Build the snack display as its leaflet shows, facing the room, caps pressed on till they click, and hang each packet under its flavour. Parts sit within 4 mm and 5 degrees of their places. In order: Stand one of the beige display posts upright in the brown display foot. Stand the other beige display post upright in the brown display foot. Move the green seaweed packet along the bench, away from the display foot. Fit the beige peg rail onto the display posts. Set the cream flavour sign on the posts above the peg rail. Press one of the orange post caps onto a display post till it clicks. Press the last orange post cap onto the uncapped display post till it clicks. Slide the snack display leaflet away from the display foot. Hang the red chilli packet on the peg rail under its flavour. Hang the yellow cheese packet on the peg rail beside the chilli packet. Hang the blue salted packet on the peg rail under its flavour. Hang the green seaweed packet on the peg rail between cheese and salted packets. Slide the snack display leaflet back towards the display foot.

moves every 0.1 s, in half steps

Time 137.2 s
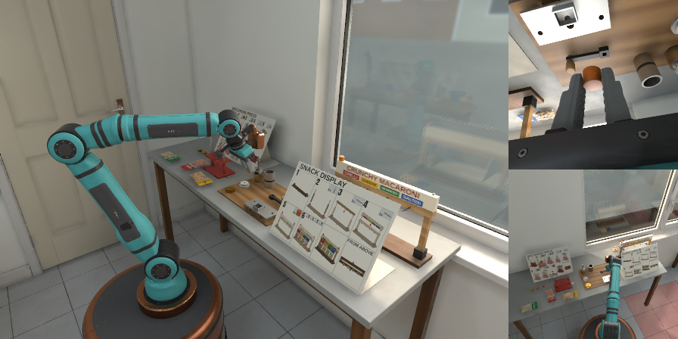C525 R494644557530592525440498580019

R622440399497524500500
R625442402499524502500
R627444404499526502500
R630446405497526501500
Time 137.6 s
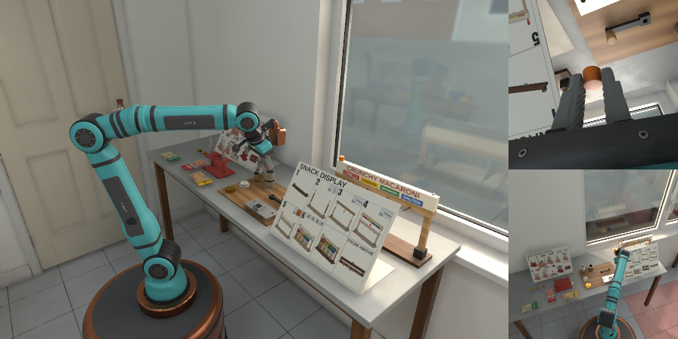C525 R513635542532592521451497587019

R632448407497526501500
R634452409498526499500
R637454412498528499500
R639456414498528499500
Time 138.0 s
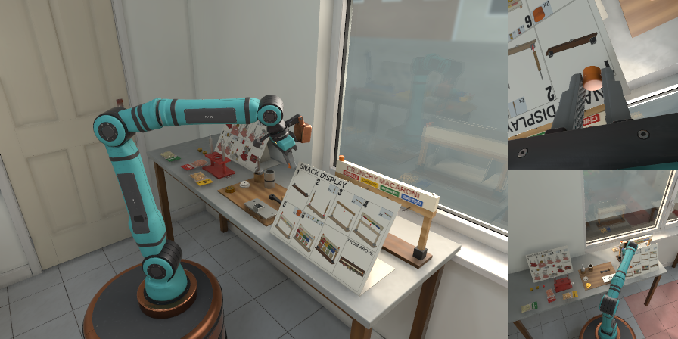C525 R534627528534593516464497593019

R641460417498528499500
R644462420499528497500
R645466422499528498500
R646468424499528498500
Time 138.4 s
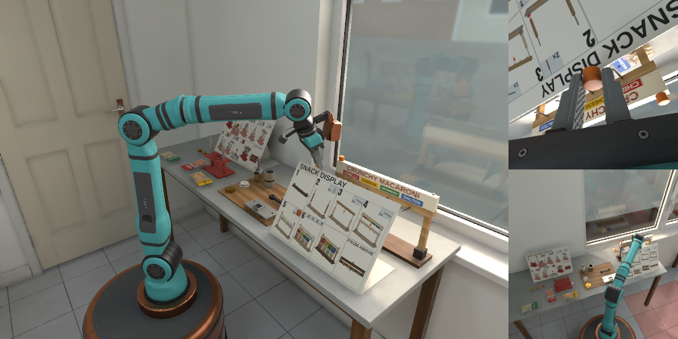C525 R557621515536593510479498598019

R649472428498528498500
R649476429497526495500
R651482431497526495500
R650486431498526496500
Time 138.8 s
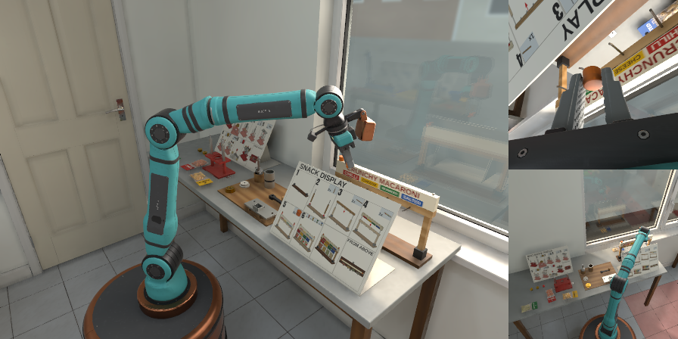C525 R580617503538592504493499600019

R651490435498526496500
R652494436498526496500
R652500436498526496500
R652506435498524494500
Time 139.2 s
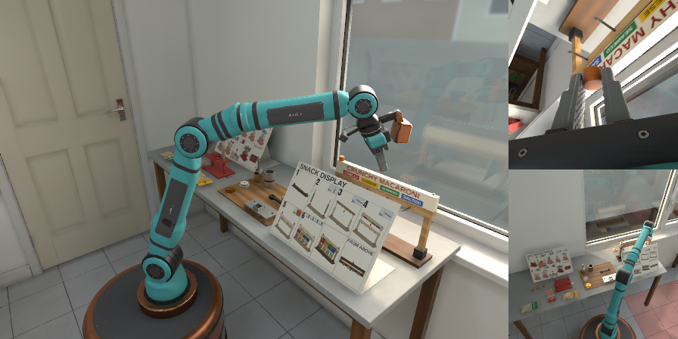C525 R604615493540592498507499600019

R650518436498524494500
R646530437497522494500
R626544445497518496500
R593554460
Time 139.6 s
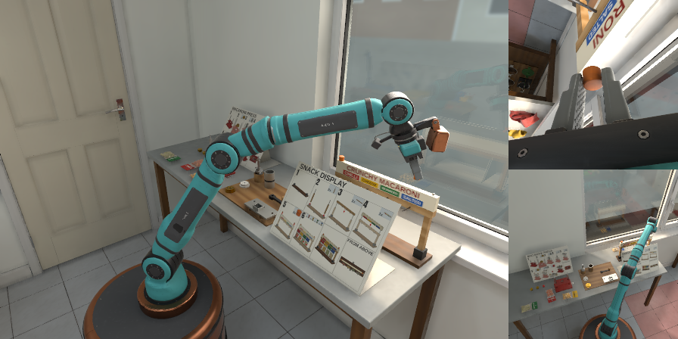C525 R627620483541591492519500598019

R554546475500506498500
R525528491
hold
hold
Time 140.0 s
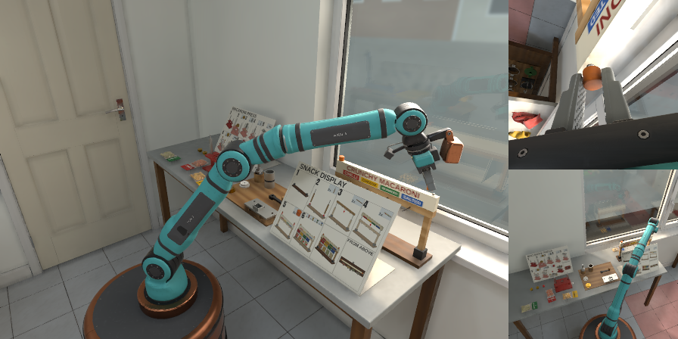C525 R634626479541591491521500598019

hold
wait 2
R498496500
R500496500
R507500496
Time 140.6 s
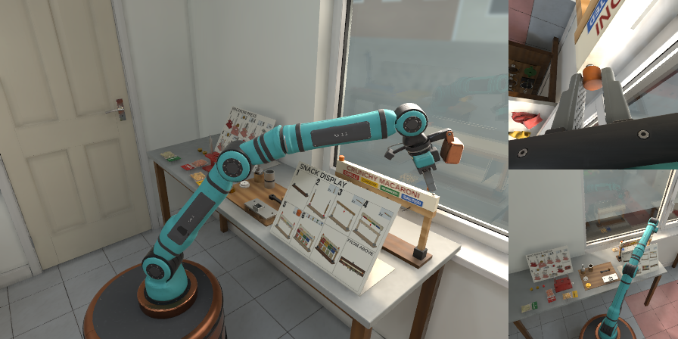C525 R635626479541591491521500598019

R513504495
R515508493
R511510495
R504508499
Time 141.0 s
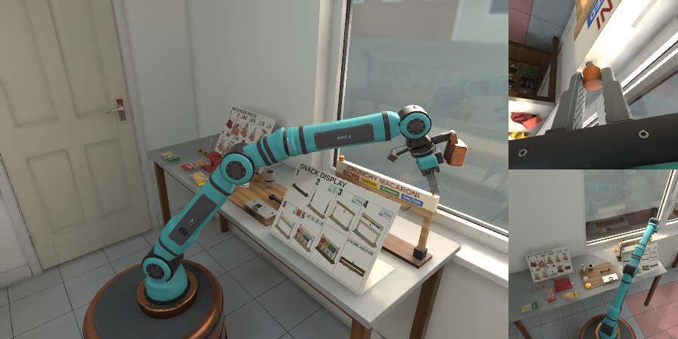C525 R637628478541591491521500598019

R498506500
R496506501
R498506500
hold
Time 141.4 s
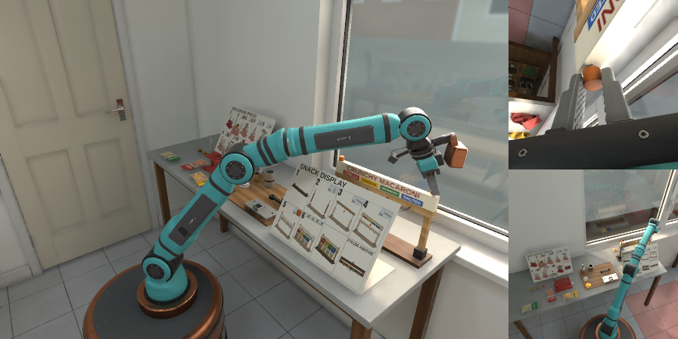C525 R637629478541591491521500598019

hold
hold
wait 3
R495494503
hold
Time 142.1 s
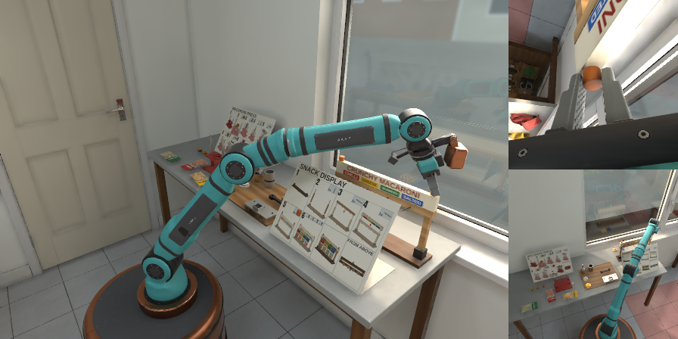C525 R637630478541591491521500598019

hold
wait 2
R496500501
R496502501
R496504501
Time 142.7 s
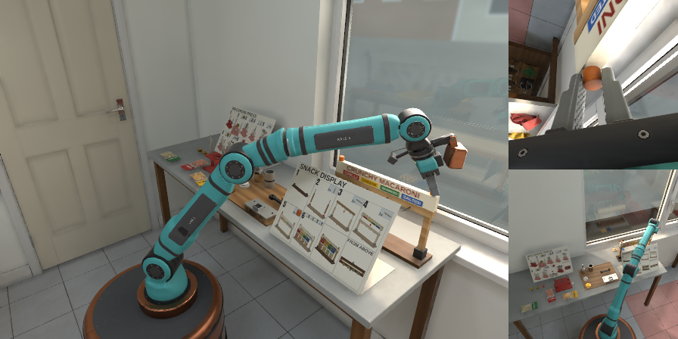C525 R637630478541591491521500598019

R496506501
R498506502
R498508502
hold
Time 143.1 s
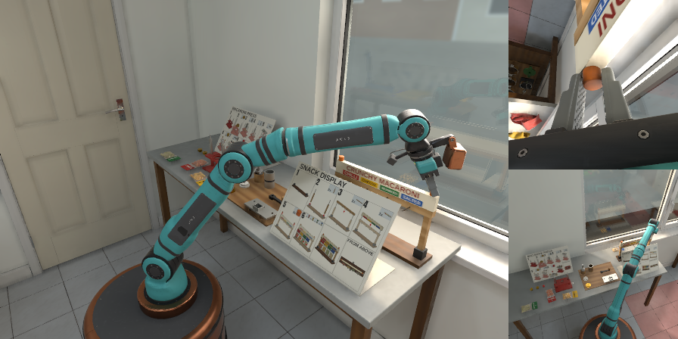C525 R637630478542590491521500598019

hold
R498502500
R500498500
hold
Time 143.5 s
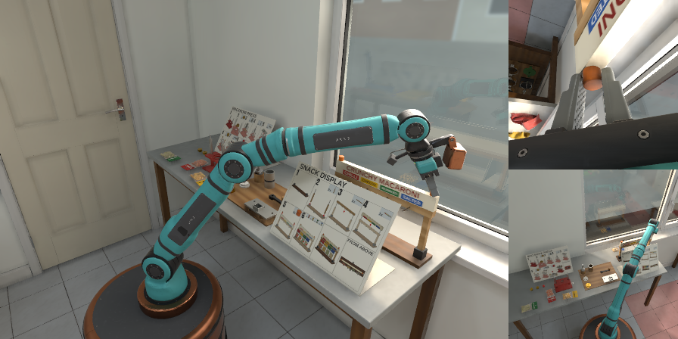C525 R637630478542590491521500598019

hold
hold
hold
R497498503500500500524
hold
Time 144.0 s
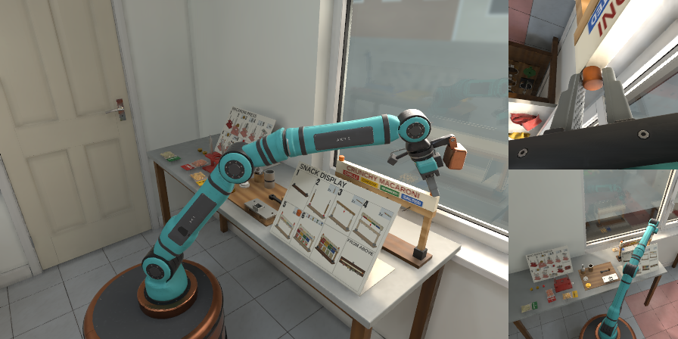C525 R637630478541591491521500598031

hold
hold
R494482501
R488460503
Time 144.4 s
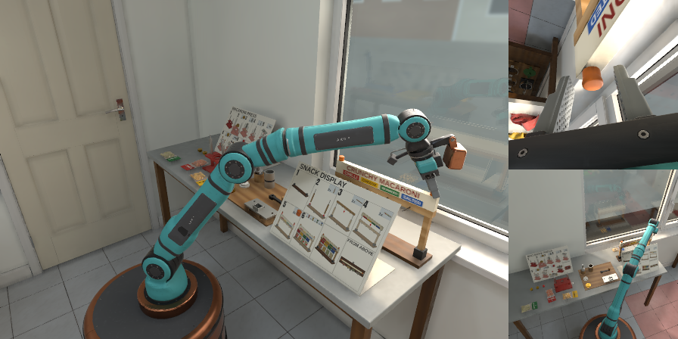C525 R637630478541591491521500598043

R475438509497504503500
R455424520491512506500
R432424536486522509500
R411430550481530509500
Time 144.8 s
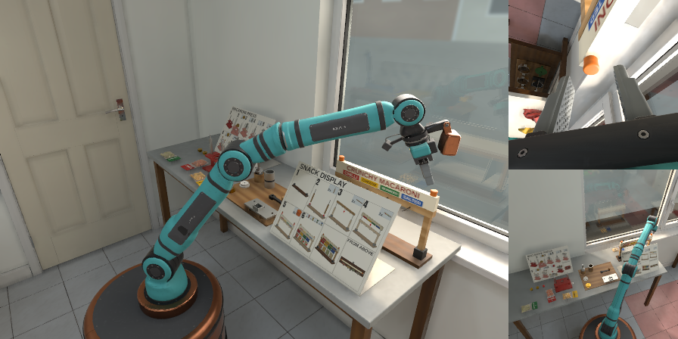C525 R630619482537591484528505596043

R394440560479536508500
R383450567477538507500
R378460569476540509500
R375470569474538511500
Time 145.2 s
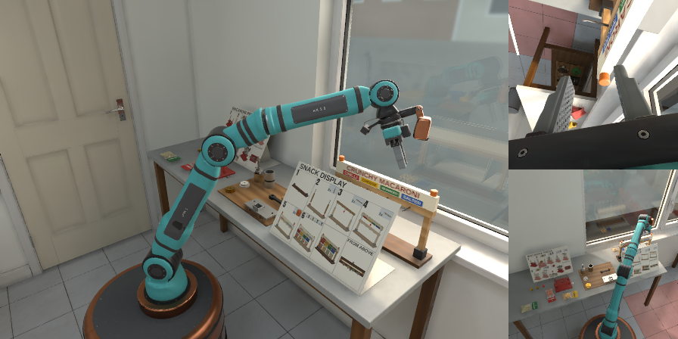C525 R613612492529590466547518587043

R373478573473538513500
R371484572474538515500
R370490571473536517500
R368498570471536518500
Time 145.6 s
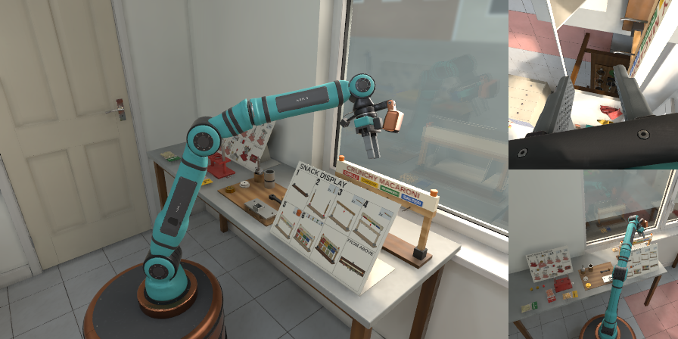C525 R593610503513585450561533572043

R376512566470534517500
R389526556469530514500
R412544530474524511500
R438562500
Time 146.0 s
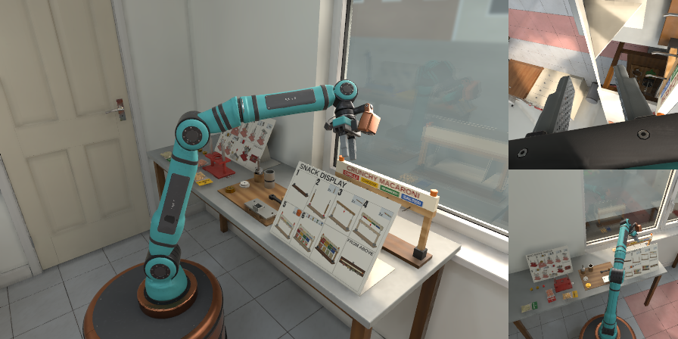C525 R576614510499577436568548556043

R461568478492508504500
R475560470
R483542476
hold
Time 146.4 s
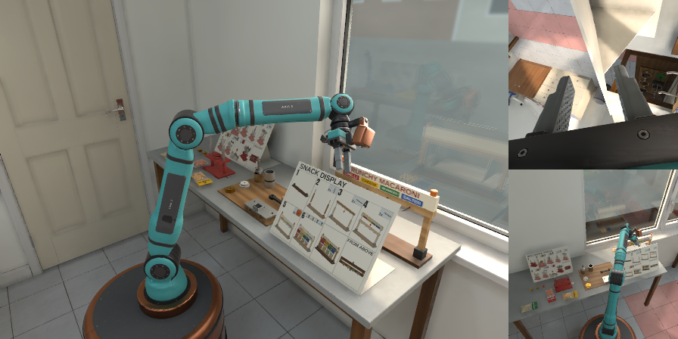C525 R572624506497575434569550553043

hold
hold
R497498500
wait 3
R493514489500500500497
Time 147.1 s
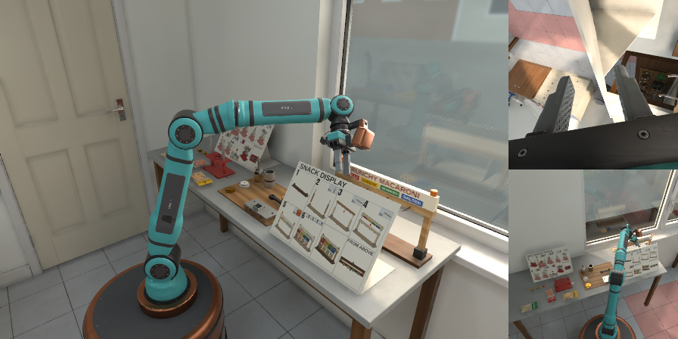C525 R572625506497575434569549553043

R489530481
R487542475
R486540476
R489528484
